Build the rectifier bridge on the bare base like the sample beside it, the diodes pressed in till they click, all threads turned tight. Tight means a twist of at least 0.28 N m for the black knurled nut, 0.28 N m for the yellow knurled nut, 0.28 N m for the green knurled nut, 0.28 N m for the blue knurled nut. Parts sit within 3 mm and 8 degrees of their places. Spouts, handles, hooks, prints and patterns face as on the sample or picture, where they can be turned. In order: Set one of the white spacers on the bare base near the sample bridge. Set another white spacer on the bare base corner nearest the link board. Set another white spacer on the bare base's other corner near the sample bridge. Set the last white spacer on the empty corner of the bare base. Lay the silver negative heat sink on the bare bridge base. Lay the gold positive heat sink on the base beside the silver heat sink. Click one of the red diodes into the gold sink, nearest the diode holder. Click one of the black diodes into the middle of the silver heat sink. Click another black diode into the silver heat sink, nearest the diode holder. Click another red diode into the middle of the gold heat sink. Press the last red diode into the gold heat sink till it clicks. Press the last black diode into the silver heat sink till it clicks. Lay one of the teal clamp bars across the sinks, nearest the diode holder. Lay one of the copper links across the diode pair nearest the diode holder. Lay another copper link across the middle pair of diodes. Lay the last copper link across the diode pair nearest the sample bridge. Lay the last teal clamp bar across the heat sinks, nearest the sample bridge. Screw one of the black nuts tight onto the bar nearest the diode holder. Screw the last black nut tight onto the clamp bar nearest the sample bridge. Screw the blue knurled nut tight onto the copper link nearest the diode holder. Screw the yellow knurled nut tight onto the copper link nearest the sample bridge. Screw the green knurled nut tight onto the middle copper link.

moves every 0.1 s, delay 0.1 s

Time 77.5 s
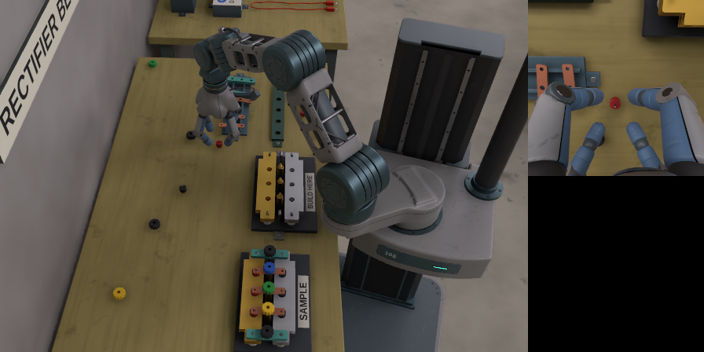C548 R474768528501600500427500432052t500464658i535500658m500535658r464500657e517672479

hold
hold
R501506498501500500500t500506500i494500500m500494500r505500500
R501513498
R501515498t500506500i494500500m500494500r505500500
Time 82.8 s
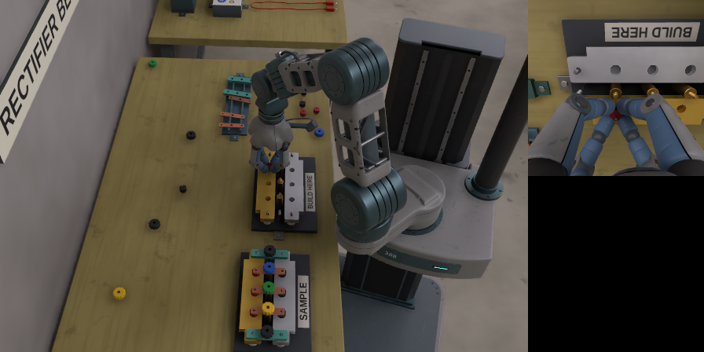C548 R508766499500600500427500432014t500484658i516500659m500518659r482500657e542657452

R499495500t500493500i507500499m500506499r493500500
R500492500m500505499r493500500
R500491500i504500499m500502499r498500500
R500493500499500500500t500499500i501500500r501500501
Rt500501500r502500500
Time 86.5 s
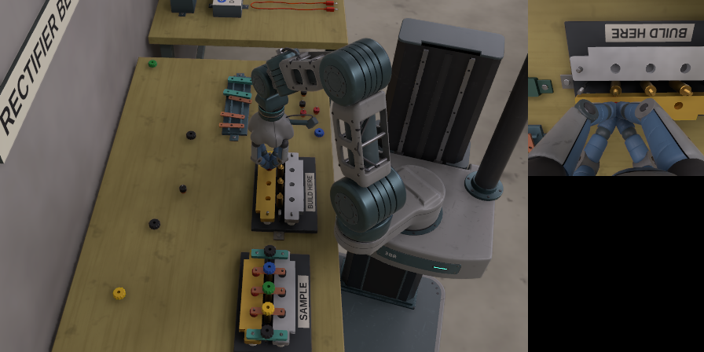C548 R508762499500600500427500432000t500492659i508500658m500509658r492500657e543656450

R500484500t500505497i494500497m500496498r504500498
R500490500i494500497
Rt500506497i494500497m500495498r504500498
R500500500t500506497m500495498
hold
R499500500t500506497i494500497m500495498r504500498
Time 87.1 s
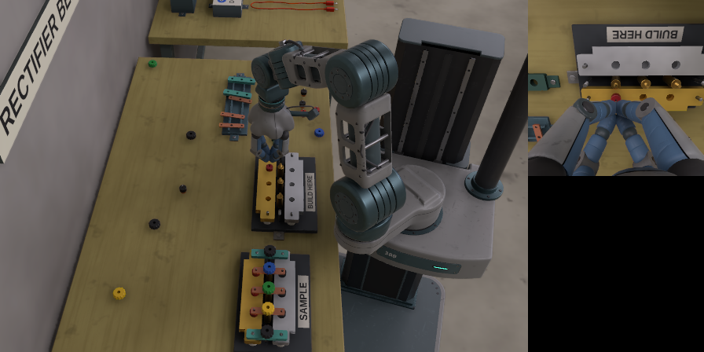C548 R508757499500600500427500432003t500490660i511500659m500512659r489500659e545655448

R494501499t500499498i501500498m500502499r498500499
R486502497t500485499i515500499m500515499r485500500
R475504495t500480499i524500499m500522499r477500500
R465505493t500479499i521500499m500520499r479500499
R457506491i513500499
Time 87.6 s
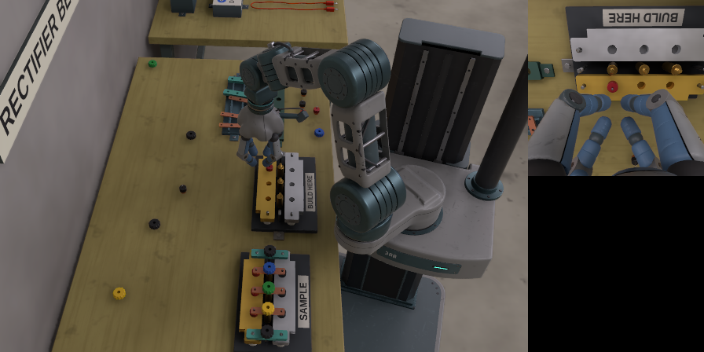C548 R498758497500600500427500432040t500471658i530500658m500530658r470500658e540657451

R454507491
R453507491r498500500
R453507490
R454507490
R454508491
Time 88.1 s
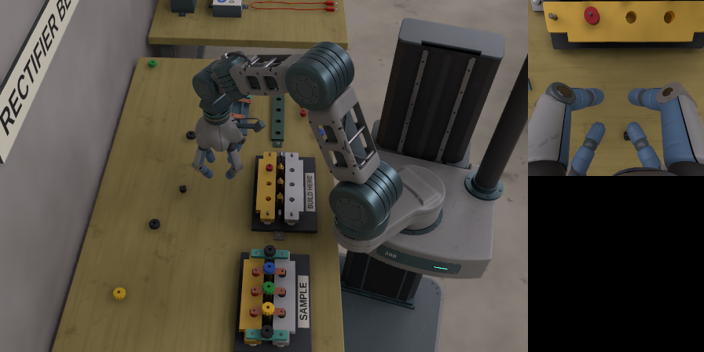C548 R472762492501600500427501432051t500465658i535500658m500535657r465500657e525663455

R456511491
R461513492e474520504
R471511494
R482508496
R491504499
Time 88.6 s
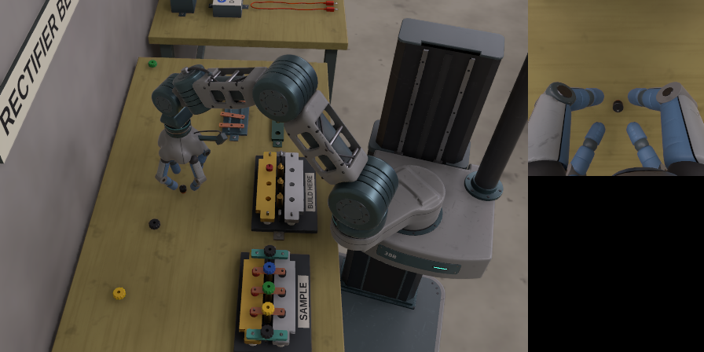C548 R454767488501600500427500432051t500465658i535500658m500535657r464500658e512672457

hold
hold
R501500500500499500500
hold
hold
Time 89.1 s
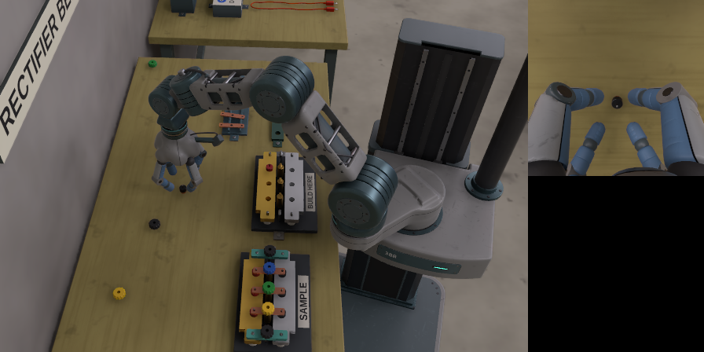C548 R453768488500600500427500431051t500465658i535500658m500535657r464500658e512672458

R501507500t500506500i495500500m500495500r505500500
R501514499
R501515499t500506500i495500500m500495500r505500500
R500512499t500506500i495500500m500495500r505500500
R500508500t500506500i495500500m500495500r505500500
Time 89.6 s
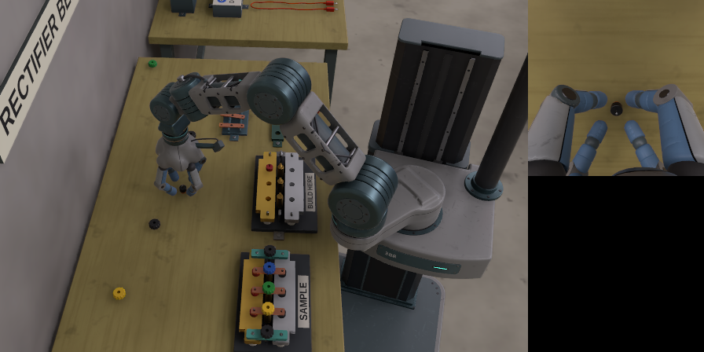C548 R454773487500600500427500431038t500472658i529500658m500529657r470500658e510674458

R500505500t500506500i495500500m500495500r505500500
R500503500t500506500i495500500m500495500r505500500
Rt500506500i495500500m500495500r505500500
Rt500506500i495500500m500495500r505500500
Rt500506500i495500500m500495500r505500500
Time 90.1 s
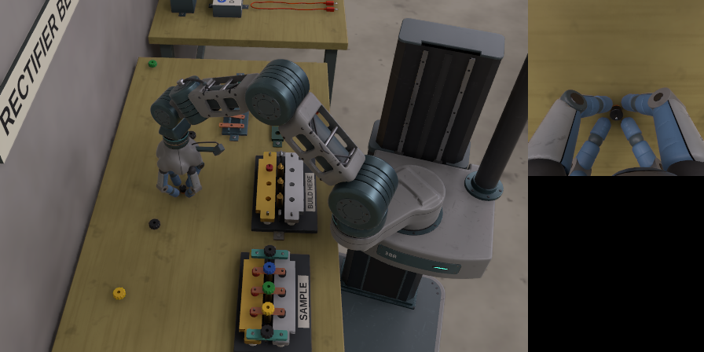C548 R454775487500600500427500431021t500482658i522500658m500522657r478500658e510675458

Rt500506500i495500500m500495500r505500500
Rt500506500i495500500m500495500r505500500
Rt500501499i495500500m500500499r505500500
Ri495500500m500500499r505500500
Rt500504498i498500499m500496498r502500499
R500499500t500508497i494500496m500490496r506500496
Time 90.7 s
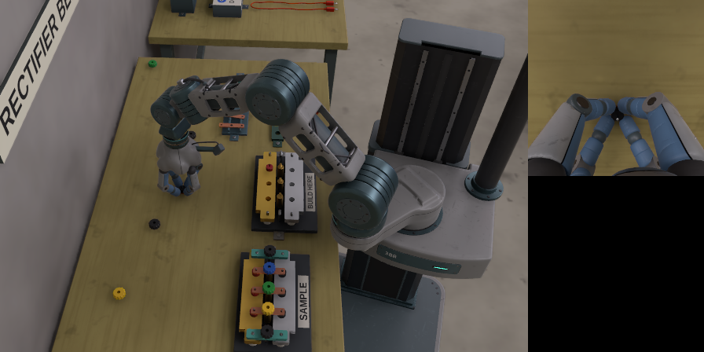C548 R454775487500600500427500431016t500486658i516500658m500520658r483500658e510674458

R500496500t500511496i488500493m500485494r511500493
R501491500t500511495i486500493m500484493r514500493
R507484500i486500493m500484493
R515477500
R527473499i487500493
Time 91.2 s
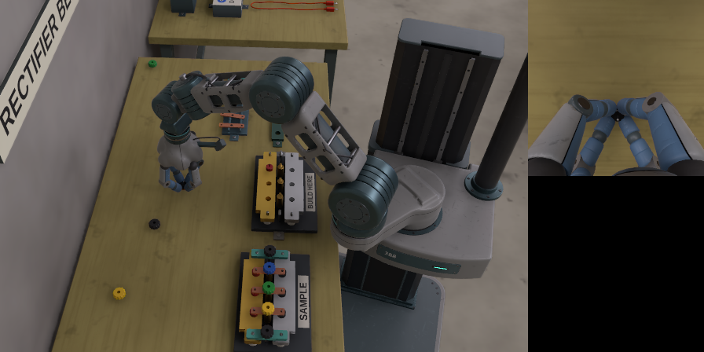C548 R457768488500600500427500431013t500488658i515500657m500519658r484500657e514671457

R537471499
R545475499
R549481499
R549489499
R549495500500501499500
